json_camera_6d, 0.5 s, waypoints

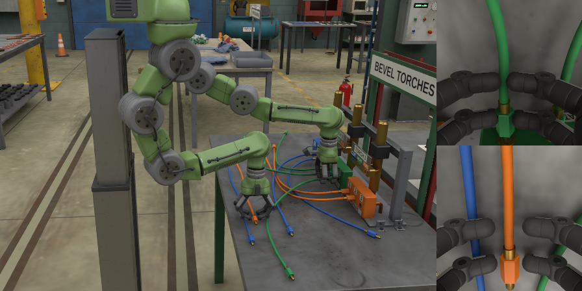R 116 238 1450, -2 95 32, 99 -1 10, 21, tips 19 -19 130, 18 19 131, -18 19 131, -18 -19 131. L 395 129 1633, 2 90 44, -7 -44 90, 3, tips 19 4 130, 18 -14 130, -18 -17 130, -18 10 129. Base. Camera 738, 1 -93 -36
{"right": {"position": [0.116, 0.238, 1.450], "rotation": [-0.099, -0.316, 0.944, 0.995, -0.013, 0.100], "gripper": 0.021, "thumb": [0.019, -0.019, 0.130], "index": [0.018, 0.019, 0.131], "middle": [-0.018, 0.019, 0.131], "ring": [-0.018, -0.019, 0.131]}, "left": {"position": [0.395, 0.129, 1.633], "rotation": [-0.998, 0.048, -0.051, -0.066, -0.438, 0.897], "gripper": 0.003, "thumb": [0.019, 0.004, 0.130], "index": [0.018, -0.014, 0.130], "middle": [-0.018, -0.017, 0.130], "ring": [-0.018, 0.010, 0.129]}, "base": [0.000, 0.000, 0.000]}

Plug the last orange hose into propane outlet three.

{"right": {"position": [0.116, 0.242, 1.451], "rotation": [-0.098, -0.311, 0.945, 0.995, -0.018, 0.097], "gripper": 0.013, "thumb": [0.019, -0.019, 0.131], "index": [0.018, 0.009, 0.131], "middle": [-0.018, 0.015, 0.130], "ring": [-0.018, -0.015, 0.131]}, "left": {"position": [0.409, 0.128, 1.634], "rotation": [-0.998, 0.048, -0.049, -0.066, -0.438, 0.897], "gripper": 0.000, "thumb": [0.019, -0.010, 0.119], "index": [0.018, 0.009, 0.114], "middle": [-0.018, 0.007, 0.115], "ring": [-0.018, -0.010, 0.115]}, "base": [0.000, 0.000, 0.000]}
